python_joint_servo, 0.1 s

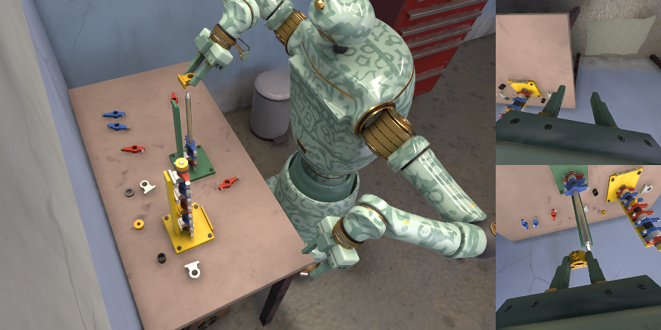R joints 148 40 -101 129 113 -96 117, 502 -130 356, 67 2 -74, -3 100 0, 29. L joints 142 108 -116 138 110 -97 50, 403 403 179, 41 -8 -91, 21 98 1, 48. Torso joints 194. Base. Camera 759 621 1018, -32 -51 -80, -90 44 8
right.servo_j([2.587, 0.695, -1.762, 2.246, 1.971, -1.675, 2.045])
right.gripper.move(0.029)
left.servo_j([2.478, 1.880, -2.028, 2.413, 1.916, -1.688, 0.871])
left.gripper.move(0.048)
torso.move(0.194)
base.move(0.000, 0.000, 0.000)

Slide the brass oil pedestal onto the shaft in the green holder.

right.servo_j([2.578, 0.600, -1.771, 2.156, 1.967, -1.679, 2.071])
right.gripper.move(0.001)
left.servo_j([2.479, 1.880, -2.027, 2.414, 1.918, -1.689, 0.873])
